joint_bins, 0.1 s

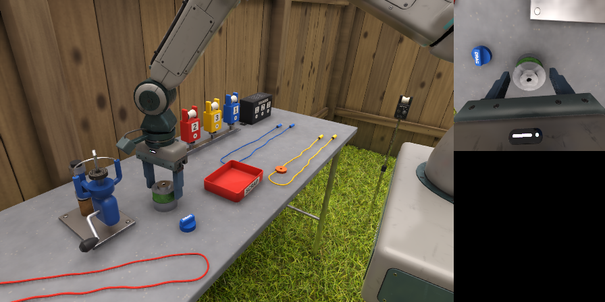R joints -2 57 14 91 -21 35 -67, 610 110 799, 0 0 -100, 100 6 0, 74. Torso joints 565. Camera 185 500 1181, 48 -75 -45, -83 -55 2

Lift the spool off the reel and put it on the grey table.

128 127 128 128 128 129 128 171 128
